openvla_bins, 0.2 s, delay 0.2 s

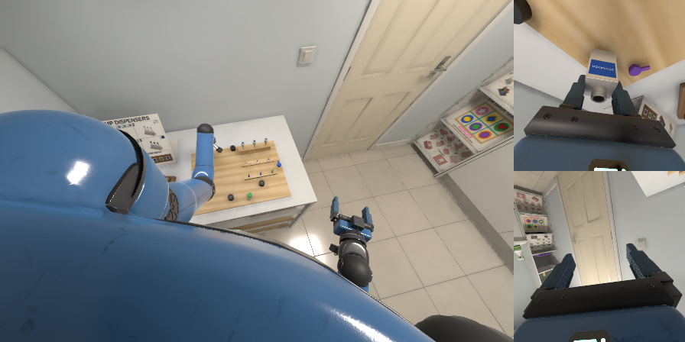R 331 125 608, 35 -60 72, -93 -32 18, 94. L -296 -130 1011, -25 25 94, -69 63 -35, 47. Base. Camera 908, 0 -48 -88

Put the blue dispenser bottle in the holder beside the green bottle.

128 128 128 128 128 128 255 113 126 109 128 124 122 102 128 128 128
